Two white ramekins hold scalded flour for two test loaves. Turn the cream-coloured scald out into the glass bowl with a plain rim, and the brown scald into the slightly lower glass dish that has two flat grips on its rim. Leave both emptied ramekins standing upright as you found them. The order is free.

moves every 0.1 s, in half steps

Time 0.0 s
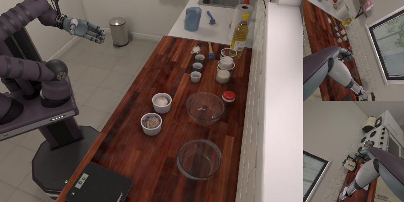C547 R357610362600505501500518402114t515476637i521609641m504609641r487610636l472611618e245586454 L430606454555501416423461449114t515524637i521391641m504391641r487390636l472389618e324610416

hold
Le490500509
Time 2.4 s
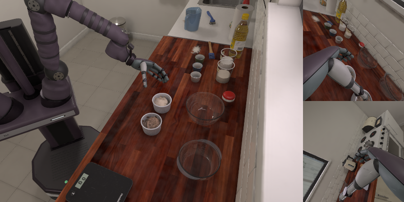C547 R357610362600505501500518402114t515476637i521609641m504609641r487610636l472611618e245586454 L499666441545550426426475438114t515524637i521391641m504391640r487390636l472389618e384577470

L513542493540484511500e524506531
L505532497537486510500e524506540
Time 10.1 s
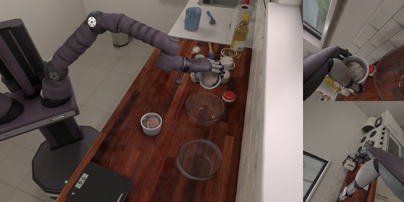C547 R357610362600505501500518402114t515476637i521609641m504609641r487610636l472611618e244586454 L563666443552583520415551513090t515508641i521404641m504403641r487407636l472402621e435606479

hold
hold
L505496495514508497500
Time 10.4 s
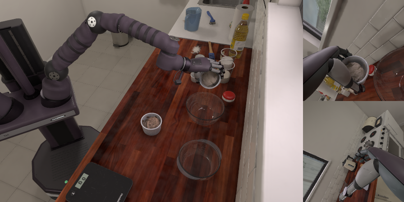C547 R357610362600505501500518402114t515476637i521609641m504609641r487610636l472611618e244586454 L563666443552583520415551513090t515508641i521404641m504403641r487407636l472402621e435606479

L514498490527514494500
L522502487539520491500
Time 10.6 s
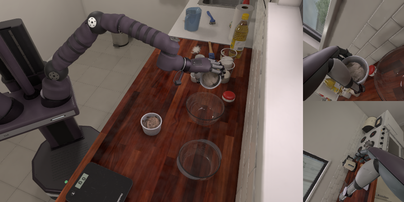C547 R357610362600505501500518402114t515476637i521609641m504609641r487610636l472611618e244586454 L564666443554581523416551519090t515508641i521404641m504403641r487407636l472402621e436607478

L523504486544522487500
L523506484546522487500
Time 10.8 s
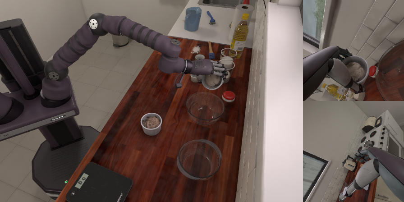C547 R357610362600505501500518402114t515476637i521609641m504609641r487610636l472611618e244586454 L566666442558576529419550529090t515508641i521404641m504403641r487407636l472402621e437608477

L521506483548520487500
L518506481549520489500e518522481
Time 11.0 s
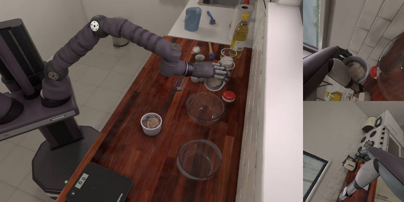C547 R357610362600505501500518402114t515476637i521609641m504609641r487610636l472611618e244586454 L569667441562570535423549541089t515508641i521404641m504403641r487407636l472402621e439610475

L515508478549518489500e518522481
L509506479549516489500t499480503r501502500
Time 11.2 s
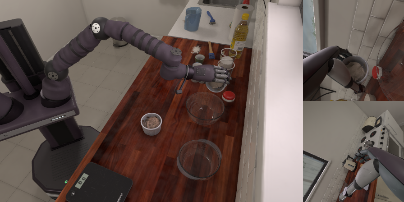C547 R357610362600505501500518402114t515476637i521609641m504609641r487610636l472611618e244586454 L571667440566563541426545551089t515508641i521404641m504403641r487407636l472402621e440612474

L503506479548516487500
L495502479550514486500
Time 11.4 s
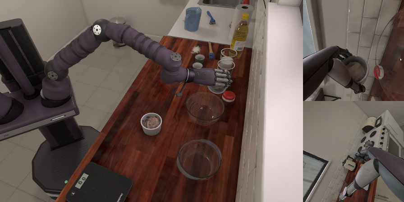C547 R357610362600505501500518402114t515476637i521609641m504609641r487610636l472611618e244586454 L572668438570555545430540560090t515509641i521404641m504403641r487407636l472402621e441613472

L491500480551512488500
L489498480551510488500
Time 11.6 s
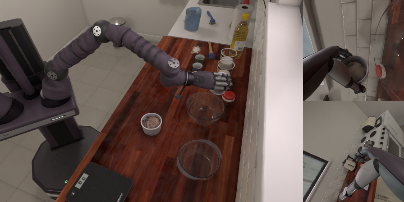C547 R357610362600505501500518402114t515476637i521609641m504609641r487610636l472611618e244586454 L571668437574545550434533567091t515509641i521404641m504403641r487407637l472402621e441613470

L489496480551510490500
L489496480551508490500
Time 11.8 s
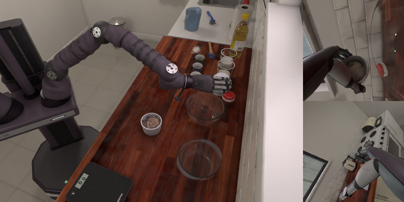C547 R357610362600505501500518402114t515476637i521609641m504609641r487610636l472611618e244586454 L571668435576536553437525573091t515509641i521404641m504403641r487407637l472402621e441613468

L489494480553506490500
L487496480553506490500
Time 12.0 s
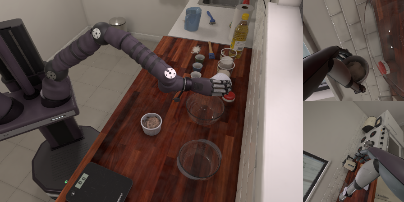C547 R357610362600505501500518402114t515476637i521609641m504609641r487610636l472611618e244586454 L570667434578526556439516578091t515509641i521404641m504403641r487407637l472402621e442614466

L487498480553504490500
L489500480551504490500e506514480
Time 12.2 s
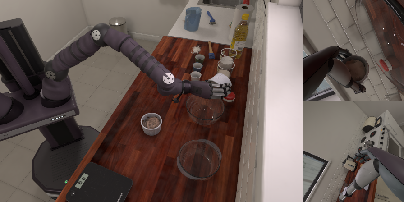C547 R357610362600505501500518402114t515476637i521609641m504609641r487610636l472611618e244586454 L570666432580515558441506580091t515509641i521404641m504403641r487407636l472402621e442614464

L490502482552504492500
L492504481548502493500
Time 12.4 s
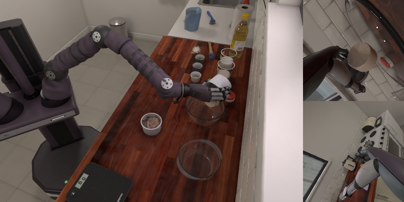C547 R357610362600505501500518402114t515476637i521609641m504609641r487610636l472611618e245586454 L569666431581505559441496581091t515509641i521404641m504403641r487407636l472402621e442615463

L492504485544502494500
L493502489530502495500
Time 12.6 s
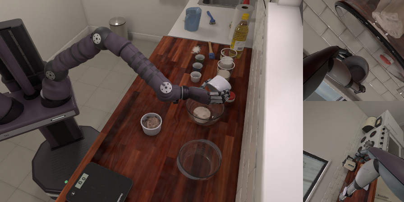C547 R357610362600505501500518402114t515476637i521609641m504609641r487610636l472611618e245587455 L569666429581496558442487580091t515509641i521404641m504403641r487407636l472402621e443616461

hold
L496498499506500499500
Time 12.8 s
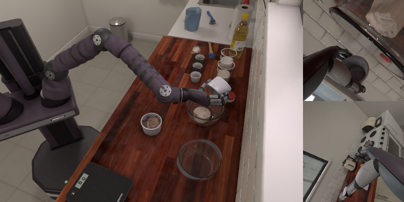C547 R357610362600505501500518402114t515476637i521609641m504609641r487610636l472611618e245587455 L569667429581491557442482580091t515509641i521404641m504403641r487407636l472402621e443617460

hold
hold
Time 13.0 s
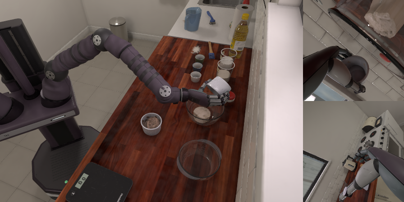C547 R357610362600505501500518402114t515476637i521609641m504609641r487610636l472611618e245587455 L568667429581491557442482579091t515509641i521404641m504403641r487407636l472402621e443617460

hold
L500494510486500501500
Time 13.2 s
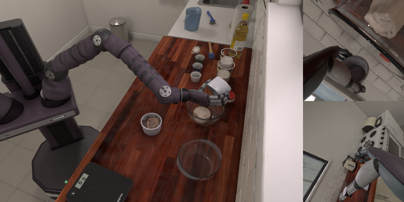C547 R357610362600505501500518402114t515476637i521609641m504609641r487610636l472611618e245587455 L568667428581491557442481579091t515509641i521404641m504403641r487407636l472402621e443617460

L500492518470498503500
L502490526458498506500
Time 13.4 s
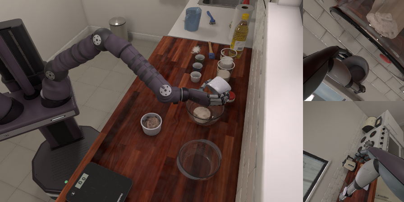C547 R357610362600505501500518402114t515476637i521609641m504609641r487610636l472611618e245587455 L569667429581494558442486580091t515509641i521404641m504403641r487407636l472402621e443616460

L498488525452498507500
L495488524450496508500
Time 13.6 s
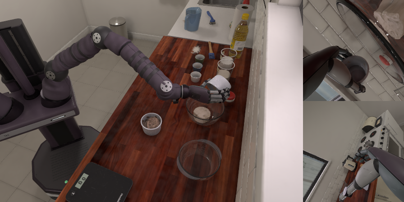C547 R357610362600505501500518402114t515476637i521609641m504609641r487610636l472611618e245587455 L569667432581504559442495581091t515509641i521404641m504403641r487407636l472402621e442615463

L491486521448496508500
L486488520448496508500
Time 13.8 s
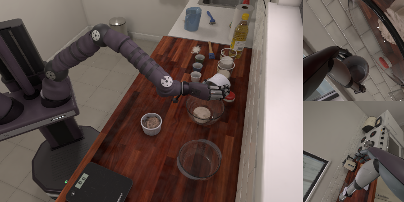C547 R357610362600505501500518402114t515476637i521609641m504609641r487610636l472611618e245587455 L569667433580514558441505580091t515509641i521404641m504403641r487407636l472402621e441613465

L481486517448496508500e485476532
L477488516448494508500e485476532
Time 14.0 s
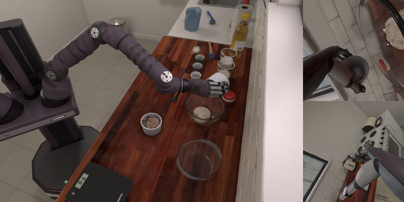C547 R357610362600505501500518402114t515476637i521609641m504609641r487610636l472611618e245587454 L567666434579524556440515578091t515509641i521404641m504403641r487407636l472402621e440611467

L472486513449492510500
L468486512451490510500
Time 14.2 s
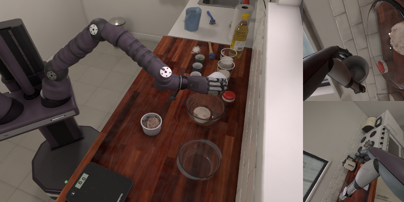C547 R357610362600505501500518402114t515476637i521609641m504609641r487610636l472611618e244586454 L566666436577534554438524574091t515509641i521404641m504403641r487407636l472402621e439609470

L465486508451490510500
L461486507451488510500
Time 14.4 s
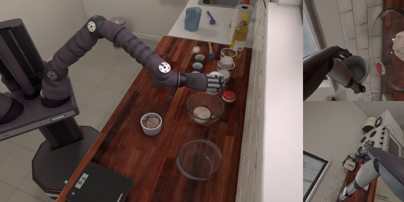C547 R357610362600505501500518402114t515476637i521609641m504609641r487610636l472611618e244586454 L563666436575543551435532569091t515509641i521404641m504403641r487407636l472402621e437607471

L456488506451488511500
L452488505451486511500
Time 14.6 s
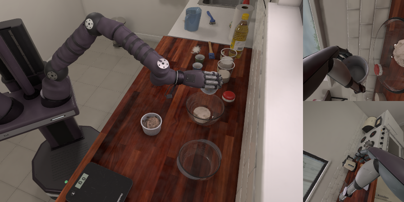C547 R357610362600505501500518402114t515476637i521609641m504609641r487610636l472611618e244586454 L560666436571552546432539562091t515509641i521404641m504403641r487407636l472402621e434604473

L449488504451484511500
L446488505453482511500
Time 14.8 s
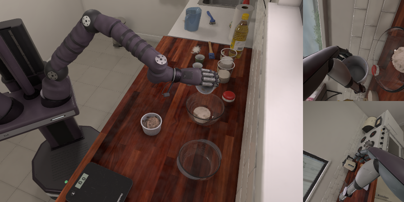C547 R357610362600505501500518402114t515476637i521609641m504609641r487610636l472611618e244586454 L556665436568561541428544553091t515509641i521404641m504403641r487407636l472402621e432602474

L444492505453482511500
L441492504453480511500
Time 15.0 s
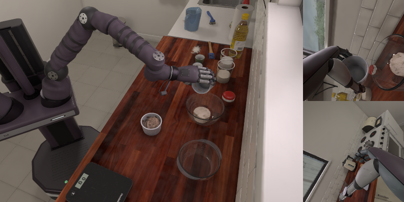C547 R357610362600505501500518402114t515476637i521609641m504609641r487610636l472611618e244586454 L551665437564568536424548543091t515509641i521404641m504403641r487407636l472402621e429599475

L441494502455480511500
L439496502455478511500t500478503m500508499
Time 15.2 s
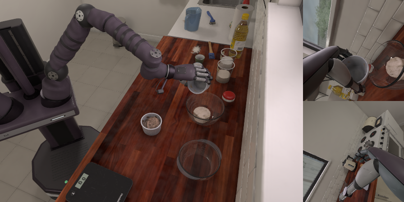C547 R357610362600505501500518402114t515476637i521609641m504609641r487610636l472611618e244586454 L547665436560574531420551533091t515509641i521404641m504403641r487407636l472402621e426596476

L437498503455476511500
L437498503455474511500
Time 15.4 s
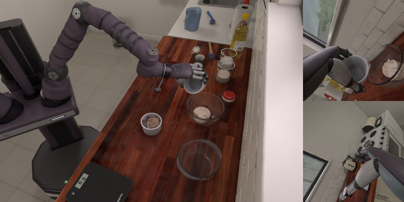C547 R357610362600505501500518402114t515476637i521609641m504609641r487610636l472611618e244586454 L542666436556579524417552521091t515509641i521404641m504403641r487407636l472402621e423594477

L437500505457474510500
L437504505457474510500
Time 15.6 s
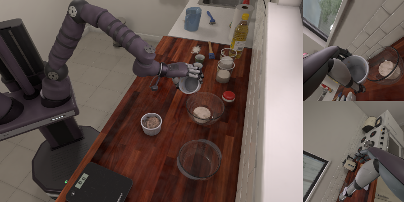C547 R357610362600505501500518402114t515476637i521609641m504609641r487610636l472611618e244586454 L537666436552584518414551509091t515509641i521403641m504403641r487407636l472402621e420592477

L437506505459472510500
L439508502459472510500
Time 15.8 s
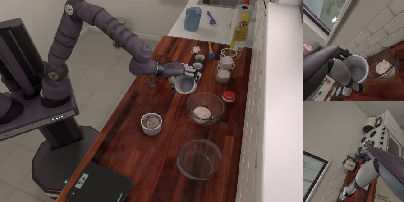C547 R357610362600505501500518402114t515476637i521609641m504609641r487610636l472611618e244586454 L532667436548587512413549496091t515509641i521403641m504402641r487407636l472402621e417590478

L439510504459470510500
L441514504459470510500
